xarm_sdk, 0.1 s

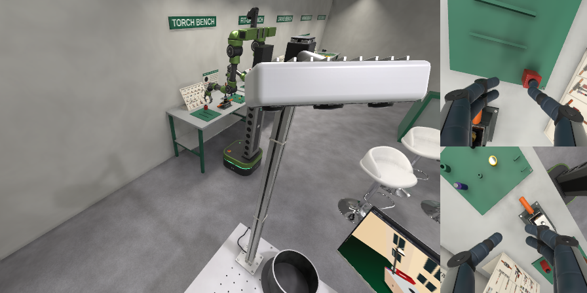R 496 -255 1057, -4 3 -100, -83 56 5, 38, tips 0 -28 145, 12 27 146, -12 27 147. L 508 163 913, 0 -1 -100, 99 14 -1, 47, tips 0 32 146, 12 -32 146, -12 -31 146. Base. Camera -1060 1830 1866, 51 -63 -59, -77 -64 1
right.set_servo_cartesian([495.6, -254.7, 1057.1, 177.0, 0.3, -124.2])
right.set_gripper_position(253)
right.move_thumb(0.0, -27.6, 145.5)
right.move_index(11.5, 26.7, 146.4)
right.move_middle(-11.5, 27.2, 146.5)
left.set_servo_cartesian([508.3, 162.6, 912.8, -179.7, 0.3, 97.9])
left.set_gripper_position(315)
left.move_thumb(0.0, 32.4, 145.5)
left.move_index(11.5, -31.5, 146.5)
left.move_middle(-11.5, -31.5, 146.1)
base.move(0.0, 0.0, 0.0)

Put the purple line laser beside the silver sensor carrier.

right.set_servo_cartesian([521.2, -314.1, 1007.4, 178.1, 0.2, -125.9])
right.set_gripper_position(249)
right.move_thumb(0.0, -27.5, 145.5)
right.move_index(11.5, 26.6, 146.5)
right.move_middle(-11.5, 26.9, 146.5)
left.set_servo_cartesian([508.4, 162.5, 912.8, -179.7, 0.3, 97.9])
left.move_thumb(0.0, 32.1, 144.8)
left.move_index(11.5, -31.3, 146.5)
left.move_middle(-11.5, -31.3, 146.1)
base.move(-0.1, -0.2, 0.0)
